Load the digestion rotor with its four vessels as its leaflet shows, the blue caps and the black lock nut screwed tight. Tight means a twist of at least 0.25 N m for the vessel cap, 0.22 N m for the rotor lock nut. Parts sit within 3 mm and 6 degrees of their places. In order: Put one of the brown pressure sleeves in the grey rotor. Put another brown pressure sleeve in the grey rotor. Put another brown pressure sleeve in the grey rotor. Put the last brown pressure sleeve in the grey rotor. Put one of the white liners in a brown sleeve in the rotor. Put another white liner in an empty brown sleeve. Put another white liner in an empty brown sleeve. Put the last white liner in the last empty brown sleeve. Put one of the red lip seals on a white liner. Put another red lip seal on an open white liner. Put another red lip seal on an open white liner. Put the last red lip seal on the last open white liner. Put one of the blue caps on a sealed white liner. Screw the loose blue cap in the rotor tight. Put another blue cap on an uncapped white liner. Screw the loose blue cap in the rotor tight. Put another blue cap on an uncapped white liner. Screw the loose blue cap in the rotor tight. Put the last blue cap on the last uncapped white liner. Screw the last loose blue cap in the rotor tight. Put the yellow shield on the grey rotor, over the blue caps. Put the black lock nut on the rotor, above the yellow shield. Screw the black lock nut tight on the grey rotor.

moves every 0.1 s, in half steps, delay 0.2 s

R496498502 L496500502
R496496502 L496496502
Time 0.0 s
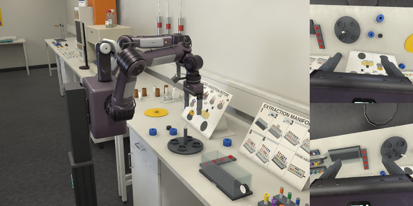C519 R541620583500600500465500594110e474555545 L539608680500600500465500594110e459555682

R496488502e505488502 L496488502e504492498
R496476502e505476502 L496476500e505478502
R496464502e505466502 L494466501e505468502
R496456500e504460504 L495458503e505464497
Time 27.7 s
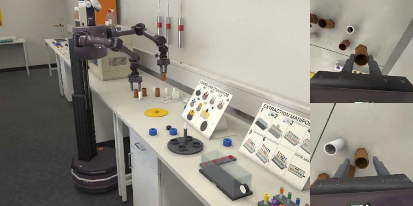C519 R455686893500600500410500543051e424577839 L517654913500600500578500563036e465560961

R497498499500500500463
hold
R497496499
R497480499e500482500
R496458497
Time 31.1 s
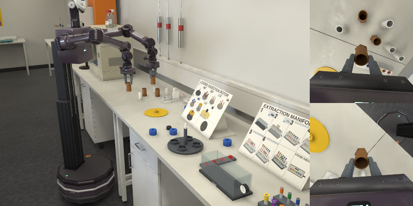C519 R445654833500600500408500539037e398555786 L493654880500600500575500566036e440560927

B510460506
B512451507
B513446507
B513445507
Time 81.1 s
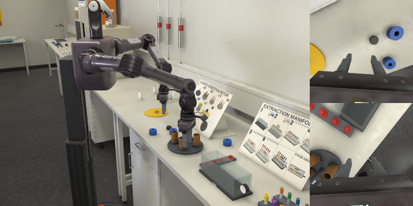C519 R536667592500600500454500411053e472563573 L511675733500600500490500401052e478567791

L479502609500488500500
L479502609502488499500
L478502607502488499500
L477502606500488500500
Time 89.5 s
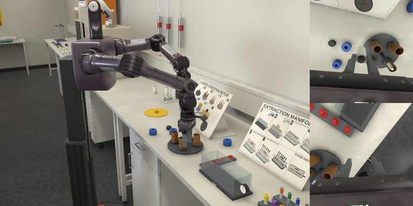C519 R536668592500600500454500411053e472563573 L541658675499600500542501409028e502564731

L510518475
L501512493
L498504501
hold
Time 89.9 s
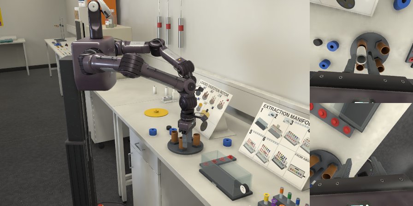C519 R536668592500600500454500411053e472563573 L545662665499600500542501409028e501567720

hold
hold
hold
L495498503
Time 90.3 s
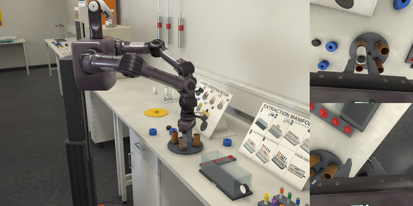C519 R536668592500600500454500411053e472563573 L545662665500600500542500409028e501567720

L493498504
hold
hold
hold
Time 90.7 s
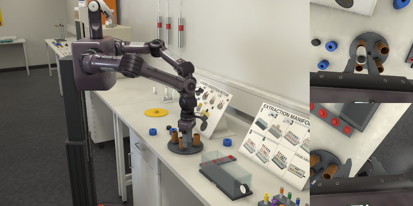C519 R536668592500600500454500411053e472563573 L545662665500600500542500409028e501567720

hold
L497500504
L497504504
L496506504
L496506504
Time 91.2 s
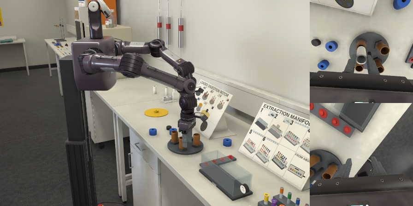C519 R536668592500600500454500411053e472563573 L545663665500600500542500409028e501568720

L497508504
L497512504
L495516503
L496522502
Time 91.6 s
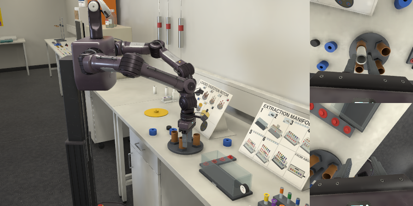C519 R536668592500600500454500411053e472563573 L545665665499600500542500409028e501569720

L496526502
L496528504
L496530504
L497530504
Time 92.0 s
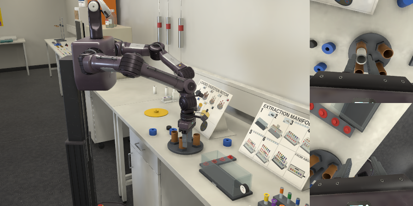C519 R536668592500600500454500411053e472563573 L545671665499600500541501409028e501573718

L496528502
L496520502
L495514503500500500516
hold
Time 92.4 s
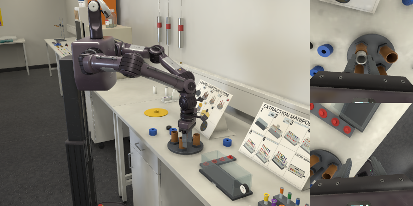C519 R536668592500600500454500411053e472563573 L545677665500600500542501409028e500577716

hold
hold
hold
hold
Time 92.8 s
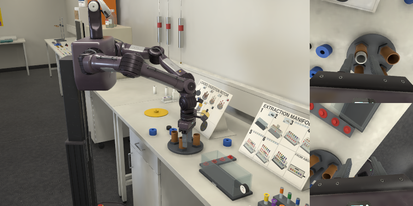C519 R536668592500600500454500411053e472563573 L545678665499600500542501409044e500577716

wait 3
L496480504
L495462512
L487458540e511466548
L476468573e515466580
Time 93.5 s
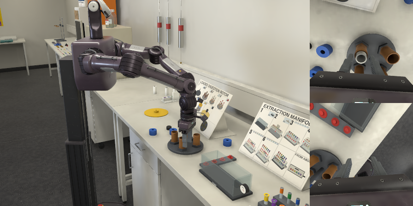C519 R536668592500600500454500411053e472563573 L545674665500600500542500409044e500575718

L473478594e510472596
L471486602
L470490605
L469494603500500500500
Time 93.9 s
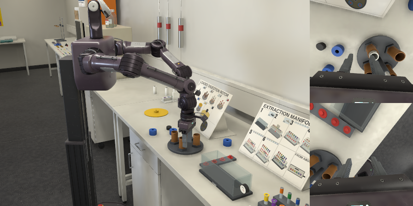C519 R536668592500600500454500411053e472563573 L540669681500600500542500409044e503568740

L469496603
L467498604
L469498603e468488583
L470498605e462486580
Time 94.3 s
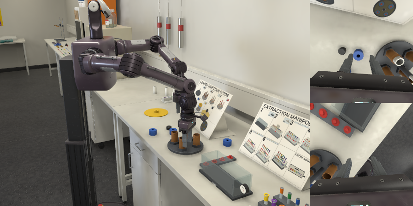C519 R536668592500600500454500411053e472563573 L534668703500600500542500409044e498565762

L470498605e457490575
L470498605
L469498603
L469500603
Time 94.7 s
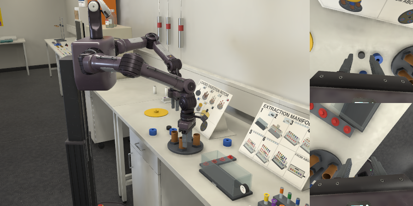C519 R536668592500600500454500411053e472563573 L527668729500600500542500409044e487563781

L471500602
L470498600e433516558
L469498603e430516553
L469500603
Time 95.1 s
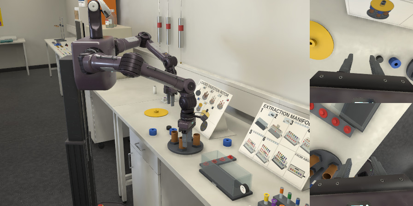C519 R536668592500600500454500411053e472563573 L522668749500600500542500409044e472564796

L471500602
L470500600
L470498600
L470498600
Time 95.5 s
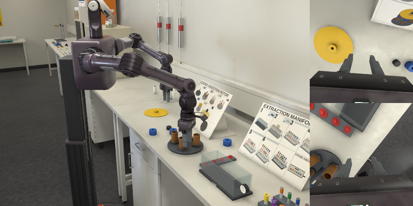C519 R536668592500600500454500411053e472563573 L516668771500600500542500409044e455567805

L471498602
L470498600
L470498600
L470498600
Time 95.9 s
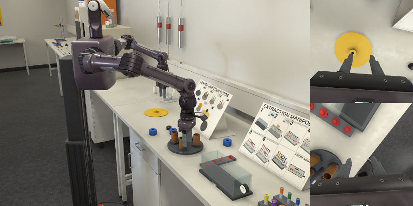C519 R536668592500600500454500411053e472563573 L510668794500600500542500409044e442570809

L470498600
L468498601
L469496598
L471496598
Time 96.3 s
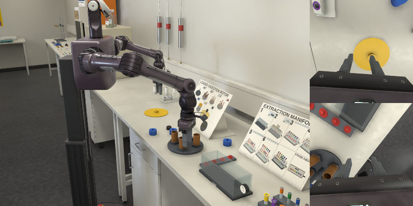C519 R536668593500600500454500411053e472563573 L503668817500600500542500409044e434571810

L473496592
L476496581
L480498562
L487498540
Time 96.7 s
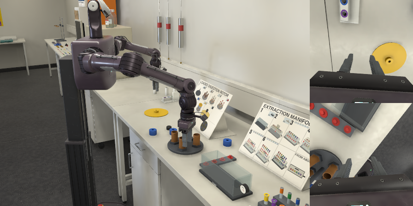C519 R536668593500600500454500411053e472563573 L497668838500600500542500409044e435571810

L492496520
hold
hold
L496498497
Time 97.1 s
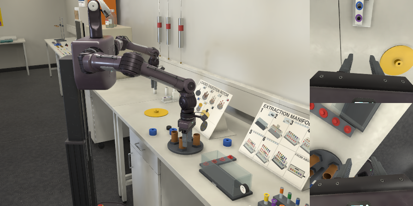C519 R536668592500600500454500411053e472563573 L495668846500600500542500409044e436570810

hold
hold
L498498496
L499498494
hold
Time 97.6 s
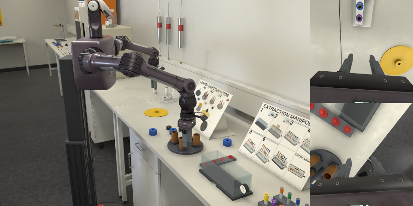C519 R536668593500600500454500411053e472563573 L495668846500600500542500409044e436570810

hold
hold
B499502499
B495507496
B488515491
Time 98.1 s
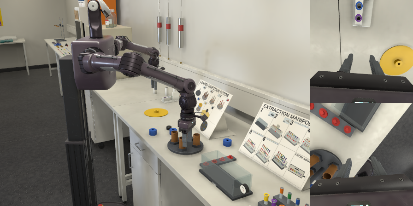C519 R536668592500600500454500411053e472563573 L496668845500600500542500409044e436570810

L494498501 B481524487
B475532483
B471539479
B467544475
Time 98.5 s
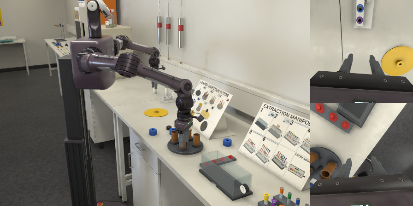C519 R528668596499600500452500412053e461563581 L496667850500600501539501408044e434571819

B464548473
B461551472
B460553471
B461553470
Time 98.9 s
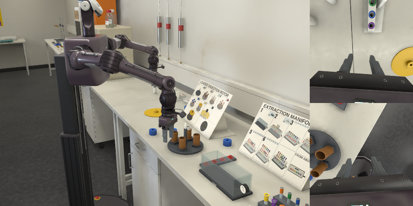C519 R508667609500600500445500416053e440563599 L495668865500600500532500405044e432571839

B462552471
B463549473
B466544476
B471538479
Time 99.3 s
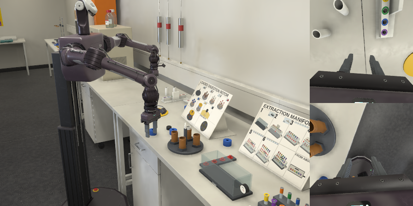C519 R487667625500600500438500422053e418563621 L497668881500600500523500403044e432570861

B476532482
B481525486
B488516491
B494508495
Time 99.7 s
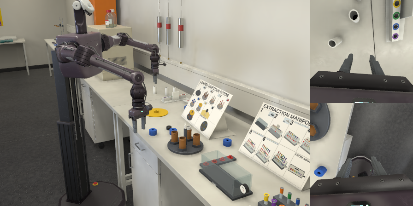C519 R473667638500600500433500426053e406563636 L499668892500600500517500401044e432570874

hold
hold
hold
hold
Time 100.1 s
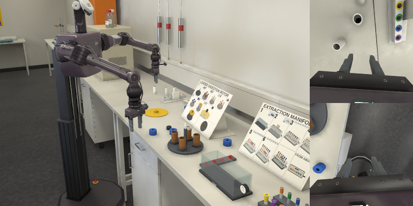C519 R470668640500600500432500427053e404563638 L500668894500600500516500401044e433570876

hold
L494504523500500500508
L492508542
L491512563
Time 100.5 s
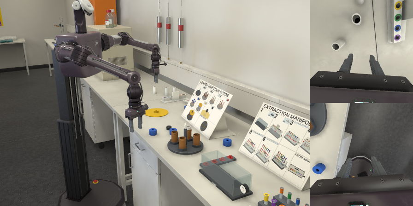C519 R470668640500600500432500427053e404563638 L499668895500600500516500401044e433570876

L490516577
L490524577
L490530565
L492532538
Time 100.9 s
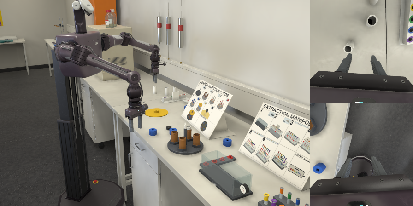C519 R470668640500600500432500427053e404563638 L498672910500600500516500401052e441572872

L494530514
L496516502
L495502498
hold
